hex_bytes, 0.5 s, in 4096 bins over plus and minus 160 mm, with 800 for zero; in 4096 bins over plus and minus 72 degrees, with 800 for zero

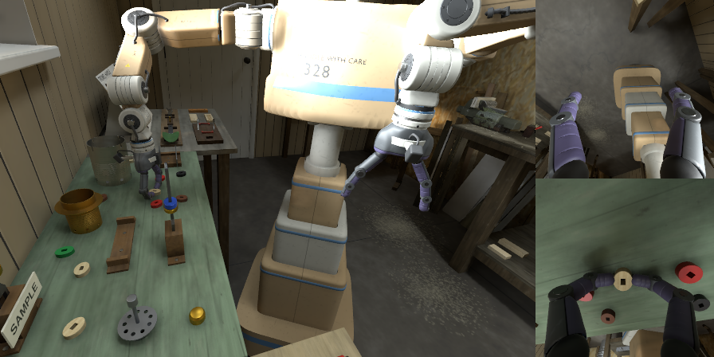R -312 456 689, 9 100 0, 0 0 100, 21, tips 0 -21 129, 0 16 130. L 251 264 438, 0 100 0, -97 0 23, 126, tips 0 75 146, 0 -74 147. Base. Camera 454, 4 48 88, 100 -8 0

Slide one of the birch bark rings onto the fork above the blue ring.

7CA7C17258087FE863F498008008008008008008008047FF800800800000800800800800800800800800800
